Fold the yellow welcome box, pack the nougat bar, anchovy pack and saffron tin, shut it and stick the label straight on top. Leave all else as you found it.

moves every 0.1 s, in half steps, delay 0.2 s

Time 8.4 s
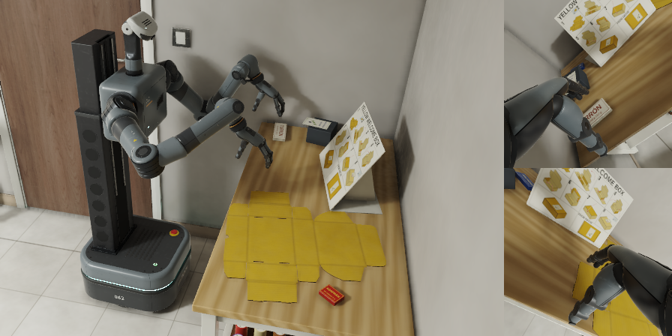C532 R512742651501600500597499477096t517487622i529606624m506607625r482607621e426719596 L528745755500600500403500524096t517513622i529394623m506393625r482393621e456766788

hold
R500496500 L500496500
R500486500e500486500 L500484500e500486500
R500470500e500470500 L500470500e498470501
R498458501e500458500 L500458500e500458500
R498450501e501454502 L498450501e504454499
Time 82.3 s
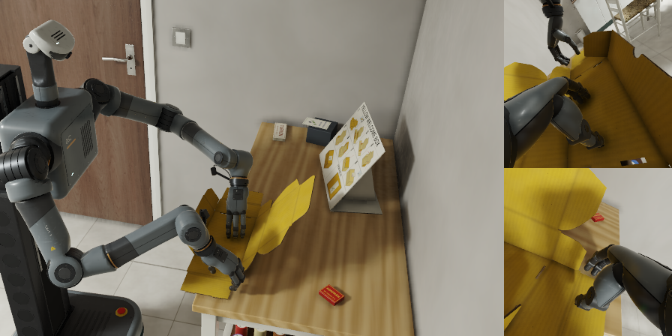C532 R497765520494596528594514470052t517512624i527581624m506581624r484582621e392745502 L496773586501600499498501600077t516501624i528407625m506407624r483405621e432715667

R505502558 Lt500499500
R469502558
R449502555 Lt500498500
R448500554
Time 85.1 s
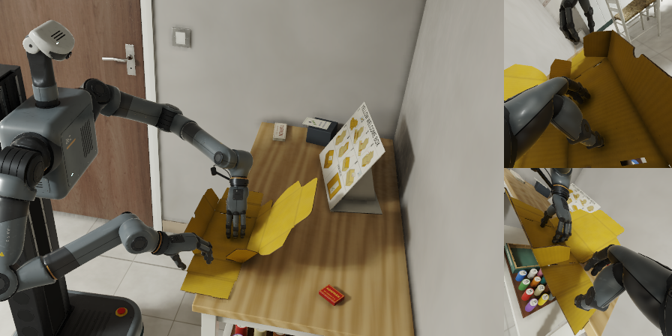C532 R469757526531594514585466540053t517512624i527581625m506581624r484582621e352743483 L496773586501600499498501600077t516501624i528407625m506407624r483405621e432715667

hold
hold
R506502501
hold
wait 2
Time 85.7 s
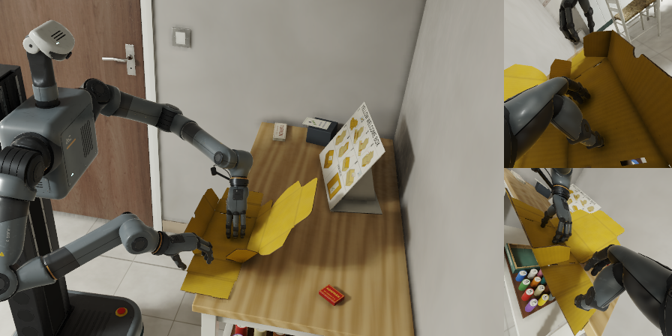C532 R469757526531594514585466540053t517512624i527581625m506581624r484582621e353743483 L496773586501600499498501600077t516501624i528407625m506407624r483405621e432715667

R485520494507486489500
R469538489514474479500
R465554484514474476500
R473562485511478479500e469440448
R494562489509488488500e499462463
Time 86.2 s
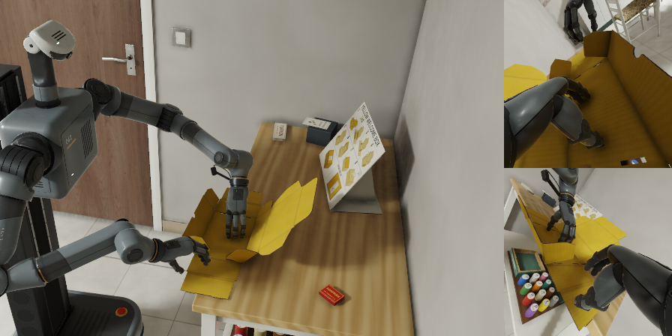C532 R465761525538589524576455548053t517512624i527581625m506582624r484582621e343736477 L496773586501600499498501600077t516501624i528407625m506407624r483405621e432715667

R517552492503496498500e520490487
R535530493e534506498
R542506492
R532472492500498500500
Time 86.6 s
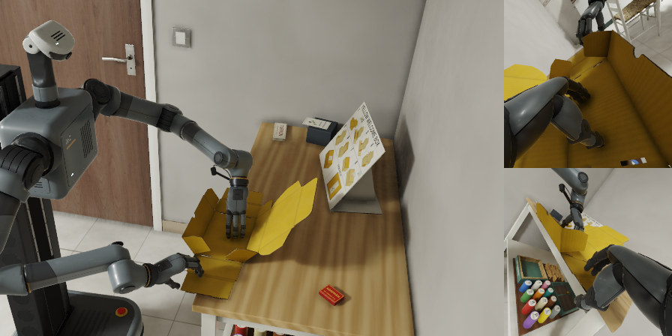C532 R465773523543585532568447551053t517512624i527581625m506581624r484582621e346732472 L496773586501600499498501600077t516501624i528407625m506407624r483405621e432715667

R518444496500496500500t499501500
R511424507500496500500
R509418518500494500500
R512418531500492500500t497503500
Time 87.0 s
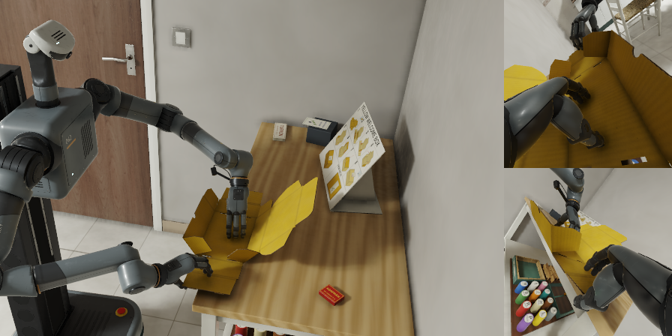C532 R470765522542585532567447552055t519510624i527581625m506581624r484582621e350730470 L497773586501600499498501600077t517501624i528407625m506407624r483405621e432715667

R513420543500492500500
R515428554500494500500
R515440564500494500500
R518460578500492500500
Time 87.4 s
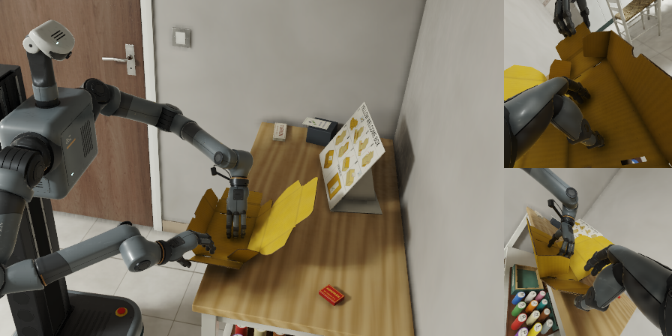C532 R471748530541585534564447555054t516511624i527581625m506581624r484582621e356730469 L497773586501600499498501600077t517501624i528407625m506407624r483405621e432715667

R518484585501492502500t500503500
R519504589
R518516588500498500500t502502500
R515520577
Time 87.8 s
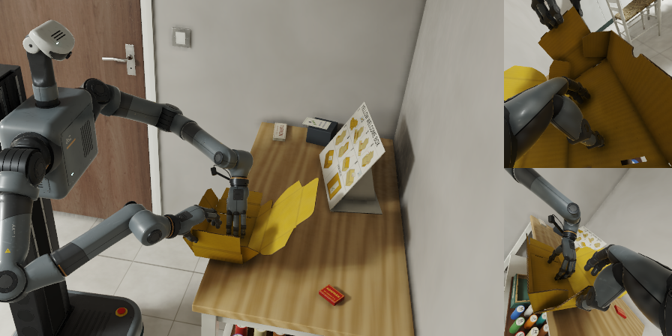C532 R475741549538585536562447558052t515513624i527581625m506581624r484582621e367737475 L497773586501600499498501600077t517501624i528407625m506407624r483405621e432715667

R511518560
R509514534t503500500r500499500
R504508512t504501500
R496500482501498502500t505501500r500498500
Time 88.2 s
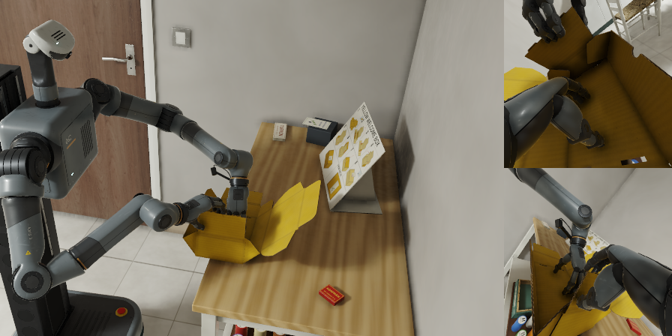C532 R477744561538585536561448559053t513512623i527581625m506581624r484583621e373742484 L497773586502600499498501600077t517501624i528407625m506407624r483405621e432715667

R487490457500498503500t506502500
R474482447497498505500t505501500e471472457
R464478452493496508500
R464480467492494509500
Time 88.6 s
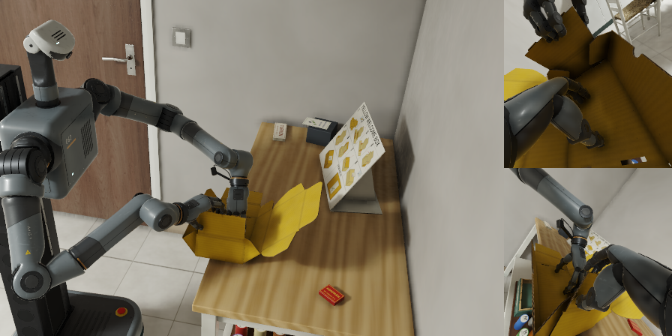C532 R473742554536586535561450561052t518513623i527581625m506581624r484581621e370738478 L496773586501600499498501600077t517501624i528407625m506407624r483405621e432715667

R466486483493496508500
R481494495495498504500t498499500
R496500498t497499500
hold
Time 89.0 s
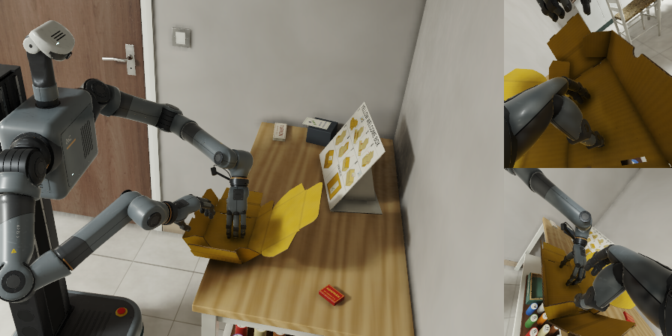C532 R466738550531590532562455565052t520513623i527581625m506581624r484581621e366733472 L496773586501600499498501600077t517501624i528407625m506407624r483405621e432715667

hold
R524504501490492510500t500497500i500503499m500503500r500503500 L495498504t500495500i500504500m500503500r501509500
R544506501478482517500t500491500i501508499m500508500r499509500 L495468504502500503500t501483500i499510500m500506500
R558506500470476523500t500487500i501513500m500513500r499513500 L498432504501494502500t501470499i499518500m500511500e503466523
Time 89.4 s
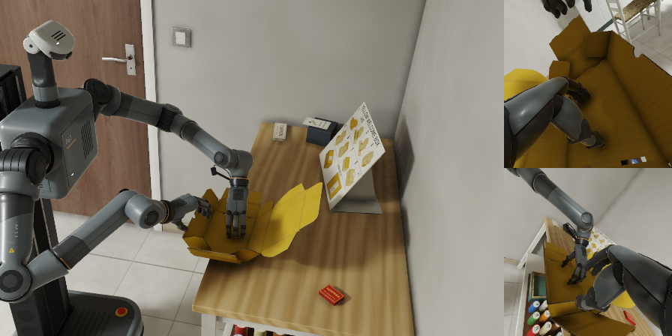C532 R467739550527591530561459568053t517512623i527582625m506582624r484582621e370732471 L496773586501600500498500600076t517499624i528407625m506407624r483407621e432715668

R558506503469476525500 L491408507500486500500t502462494i498522498m500513499r500505500
R540502502477482516500 L484422512497484500500t500505500i500499500m500502501r500503500
R514500499489492506500i500501500 L489462509497490500500t499511501i500498500m500503501r501508500
R502500499 Lt499520502i501492501m500499501r500503500
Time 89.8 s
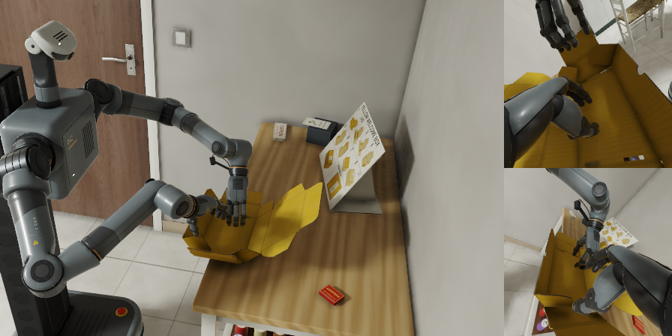C532 R478740549509599513553484583078t517500623i528595625m506594624r483594621e393721472 L495757588501600499490501599028t518468622i526427624m506419624r484416621e431708674

Li500498500r500501500
hold
hold
R507498502495496504500 L490474513499490498500
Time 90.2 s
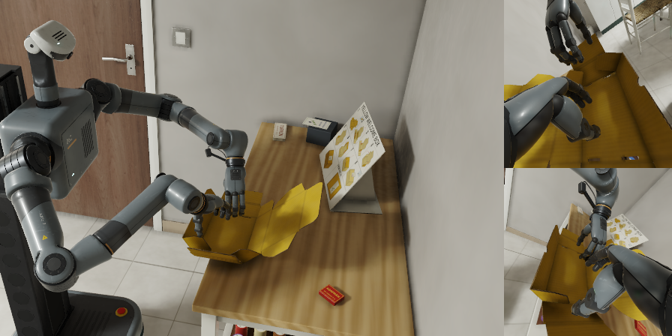C532 R478740549508599512553485584079t517499623i528594625m506595624r483594621e394721472 L494756588500600499488501599052t517487624i527419625m506418625r484419621e431708675

R513498500491492507500 L480452526496478498500
R510498500492494506500 L467464549491464495500
L456490567485454491500
R498498501 L448502579483448488500
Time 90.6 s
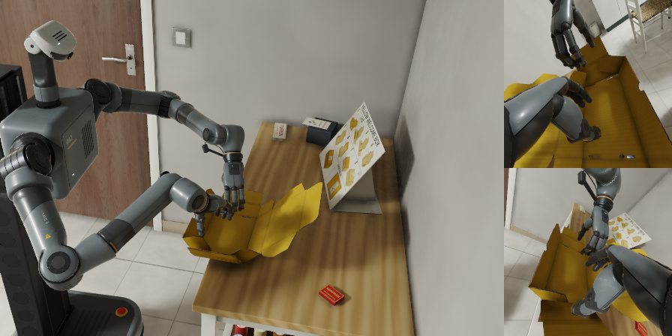C532 R480740548505600508550491586079t517499623i528594625m506595624r483594621e398719473 L492749591502600497477504597053t517488624i527419625m506418625r484419621e424705684

L447506578481448489500
L448510576483448491500
R504502502 L453514576481448489500e384464550
R517508525496496501500 L458524569483450488500e391488533
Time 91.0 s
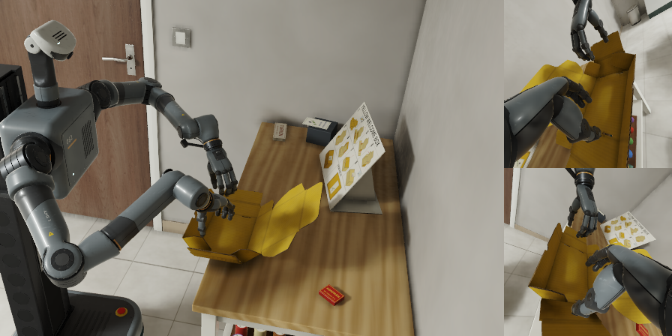C532 R480740549504600508550491586079t517499623i528594625m506595624r483594621e398719474 L480749610515598486440520577053t517488624i527419625m506418625r484419621e399700702

R532514551492492503500 L465538558484456490500e395542512
R546520568491488505500 L487550538488470491500e423576492
R551532572491488505500 L506554521495484494500
R539554556494490502500 L509536505
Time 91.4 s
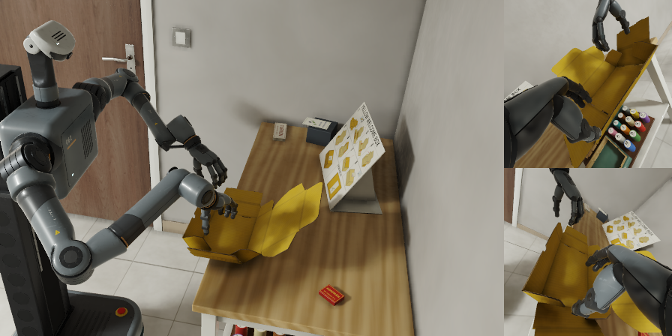C532 R486742557501600503545496589079t517499623i528594625m506595624r483594621e408718482 L473756622527594481422533553053t517488624i527419625m506418625r484419621e378706706

R523578533496494501500 L502514499500498500500
R508590514
R501590504
R498574501500500497500
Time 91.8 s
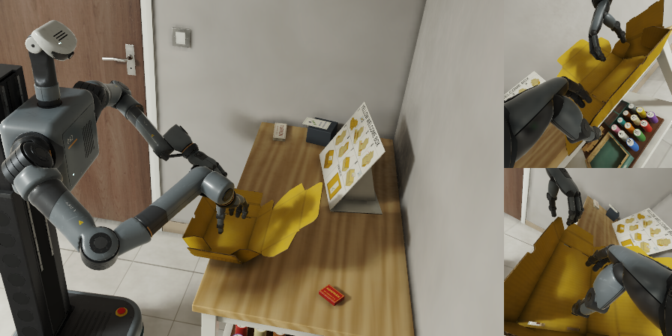C532 R493757566499600500541501591079t517499623i528594625m506595624r483594621e414721491 L474761622529594482421534550053t517488624i527419625m506418625r484419621e376711704

R499552498
R499536498
R497526500
R498524501
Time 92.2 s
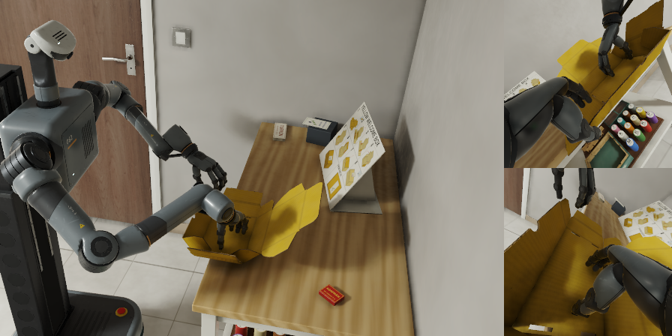C532 R493770566500600500541500591079t517499623i528594625m506595624r483594621e412725493 L474761622529594482421534550053t517488624i527419625m506418625r484419621e376711704

R499530498m500501501
R498532497
Rt500501501
Rm500503501 L506504501
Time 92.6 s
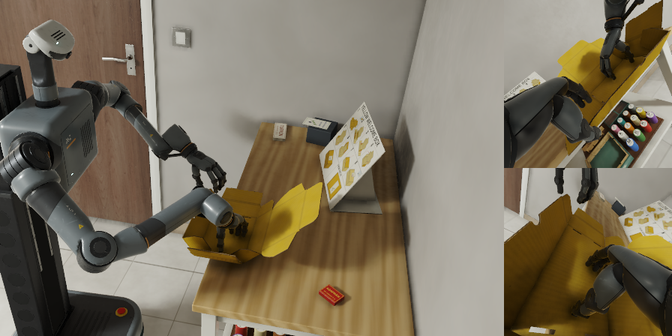C532 R493770566502600500541499591079t516498623i528594625m506593624r483594621e412726494 L473760622529594482421534550053t517488624i527419625m506418625r484419621e376711704

Rt501502501i500501500m500504501
hold
Rt501503501i500502500m500505502
L507502499
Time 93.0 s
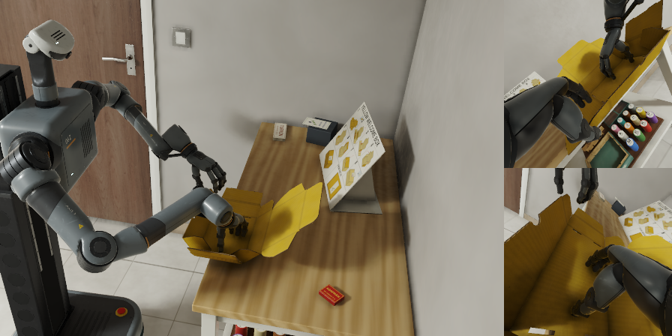C532 R493770566502600500541499591079t517498624i528594625m506593624r483594621e412726494 L473760623529594482421534550053t517488624i527419625m506418625r484419621e376711704

Rm500506502 L509504498
L507504499
Rt501503500i500499500m500507501
Rm500508501
Rt501504500
Rm500509501 L512510499
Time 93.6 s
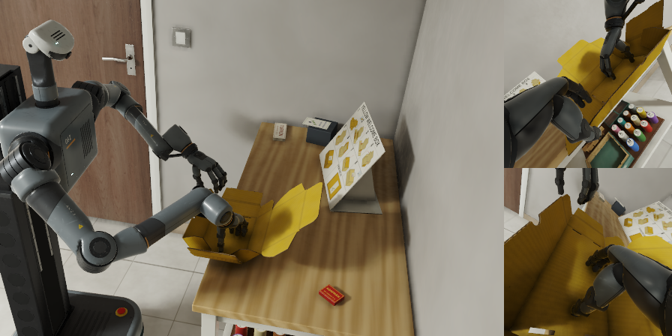C532 R493770566502600500541499591079t517498624i528595625m506592624r483594621e412726494 L474760623529594482421534550053t517488624i527419625m506418625r484419621e376711704

L526530495
Rm500509501 L543538484501502502500
L556524468
Rm500509501 L561510455501500504500
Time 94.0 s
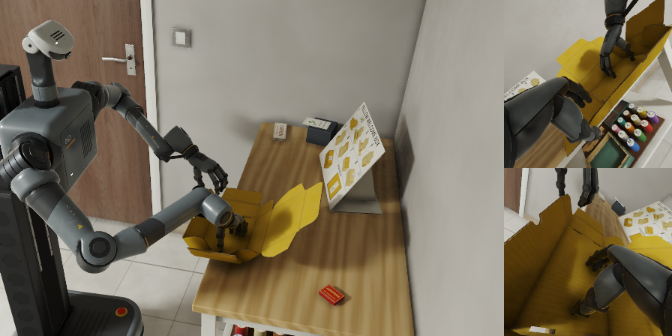C532 R493770566502600500541499591079t517498623i528594625m506593624r483594621e412726493 L477764622529594482421534551053t517488624i527419625m506418625r484419621e380716701

Rm500510501 L559504449502500506500
L555502444505500506500
Rt501504501 L547504437505500506500
L536504436503494508500t501497500
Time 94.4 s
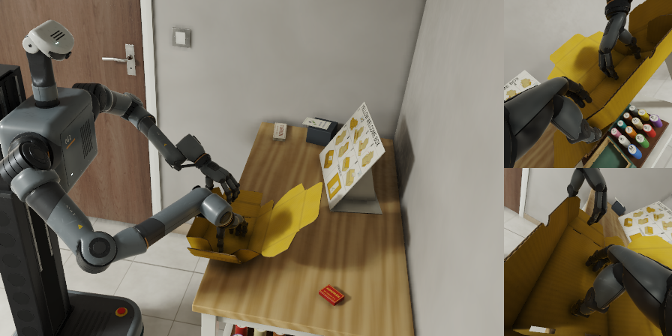C532 R493770566502600500541499591079t517498623i528594625m506594624r483594621e411726493 L488766612526595483420531552055t516491624i527419625m506418625r484419621e396722694

Rm500511501 L516504446503484508500t501496500
L503504462502480506500
Lt501497500
Rm500511501 L506504508499500498500
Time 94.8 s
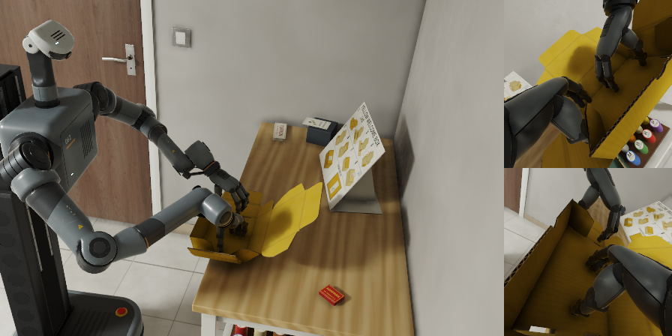C532 R493770566502600500541499591079t517499624i528594625m506594624r483594621e411726493 L493767600522597488415525547053t516488624i527419625m506418625r484419621e404729684

R499534498 L518500542498514494500t502499500
Rm500511500 L524498570493516495500
Rm500511500 L525498587491502502500t501501500e478444553
L524502585491486512500t499502500
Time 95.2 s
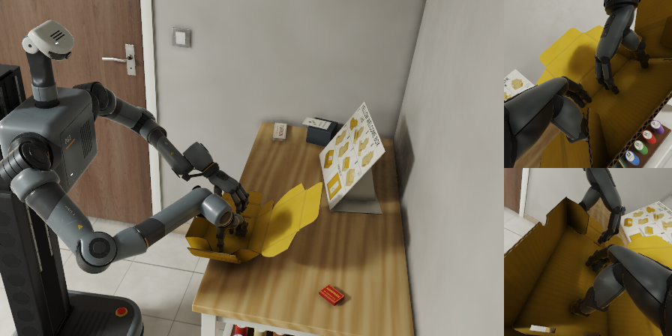C532 R493770566502600500541499591079t517499624i528594625m506594625r483594621e411726493 L495766604524596486417527549051t517486624i527419625m506418625r484419621e402724689

L531506565492474529500
L536510548492466542500
Rt502503500 L541510542493464546500
Rm500508501 L548510538495464545500
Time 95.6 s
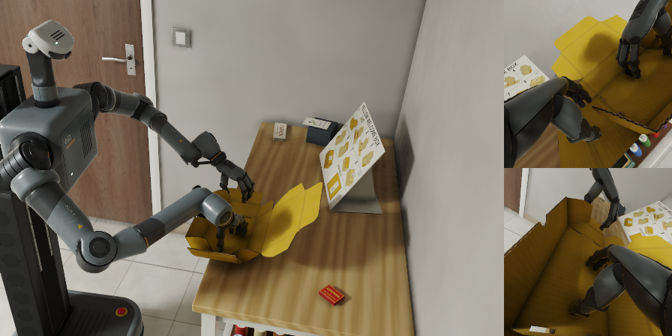C532 R493770566502600500541499591080t517499624i528594625m506597624r483594621e412726493 L500766621509598482407514533052t517488624i527419625m506418625r484418621e403716694

Rm500507501 L568510528497470538500
L587508513497478528500
Rm500506501 L602504494498490514500
L593504475
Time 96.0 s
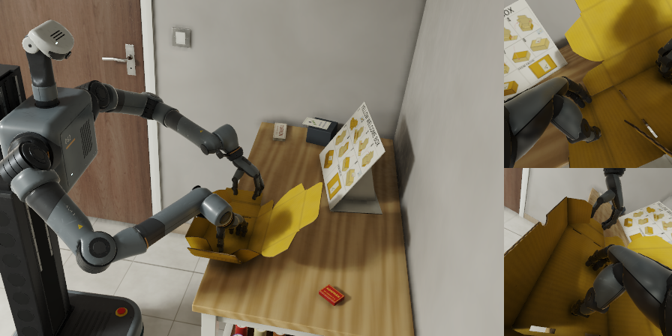C532 R493770566502600500541499591081t517498623i528594625m506597625r483594621e411726493 L513768627485596477401488511053t517488624i527419625m506418625r484418621e417715685

L558504457
Rm500506501 L513504452
Rt501504501m500505500 L468504459
L440506469
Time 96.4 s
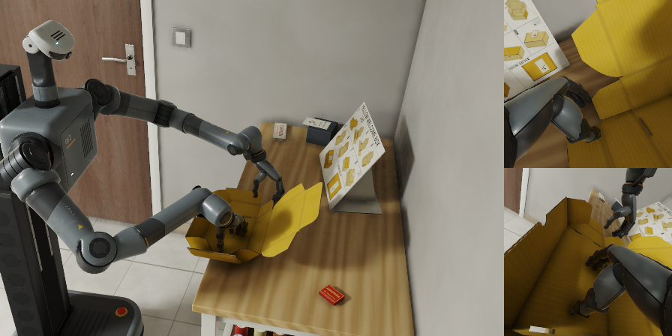C532 R493770566502600501541499591081t517498623i528594625m506597625r483594621e411726493 L525767619484596477402486510053t517488624i527419625m506418625r484418621e428715673

L429506472e463510537
Rt501505501m500504501 L431506468e468506530
L432506459
L444506452
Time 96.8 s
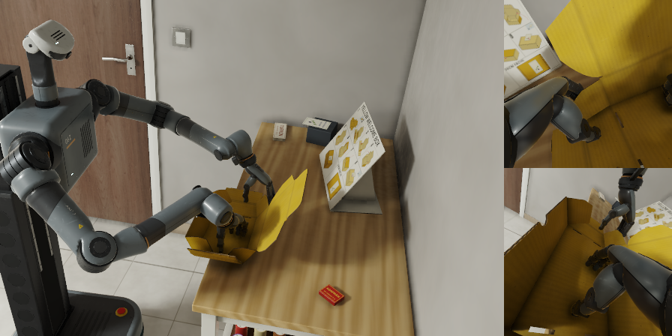C532 R493770566502600500541499591081t517498623i528594625m506596624r483594621e412726494 L512767614485596477401487510053t517488624i527418625m506418625r484418621e420718680

L465506446
Rt501506502 L486504453i500503499
Ri500501500m500503502 L498504471
L503494498501500502500
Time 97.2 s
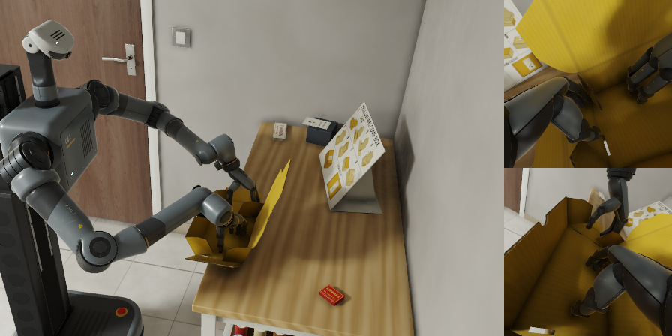C532 R493770566502600500541499591081t517498624i528594625m506596624r483594621e412726494 L500767602485596477401487510052t517488624i527419625m506418625r484418621e419721679

Rt501504501i500498500m500500501 L505466519
Rt500512501i500493501m500497500 L505448539
Rt501522500i499488501m500493500 L511450565i500499501
Rt501531499i499485500m500491500 L510466584502502496500i500499501
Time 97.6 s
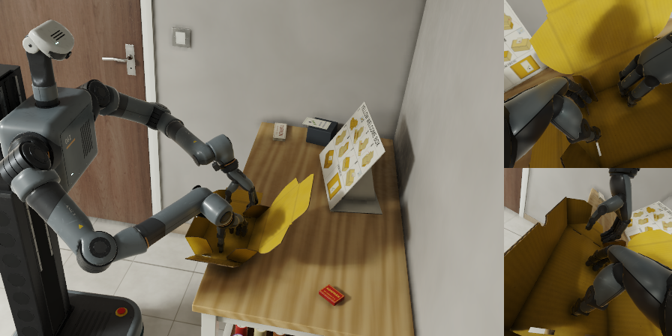C532 R493770566502600500541499591080t517498624i528592625m506596624r483594621e412726494 L500761606485596477401487510052t517488624i527420624m506418625r484418621e418718682

Rt501528499i499486500m500492500 L501486591508502481500e446468560
Rt502524499i499490500 L486506590516500465500
Rt502514500i500496500m500501500 L477520577521500456500
Rt502506500i500499500m500503500 L473524559521500456500
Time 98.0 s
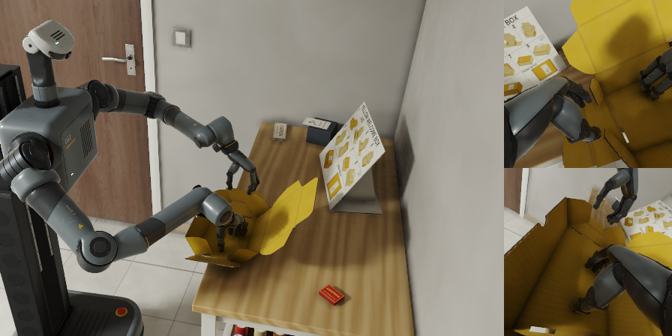C532 R493770566501600500541500591067t515505624i527588625m506588624r483594621e412725494 L500755622495598482401497510053t517488624i527419625m506418625r484418621e407711694

Rt502502500i500501500m500504500 L477522541516502462500
Rt501500500i500503500m500504500 L485518527510502474500
Rt501499500 L497514512506500488500
Rt501498500i501505500m500502500
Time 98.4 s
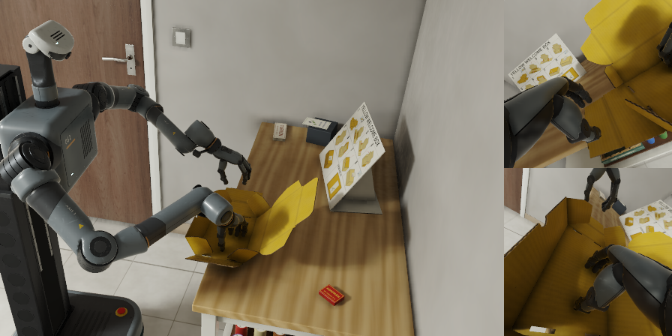C532 R493770566501600500541500591068t516505624i527587625m506591624r483594621e412725494 L494759635526596495404527513053t517488624i527419625m506418625r484418621e391713700

Rt501497500m500502500 L506506501
Rt501496500i501506500
L501512507499498496500t500504500i500496500m500496500r500496500
Rt501496500i501507500 L488530527498492478500t500510500i501490500m500490500r499490500
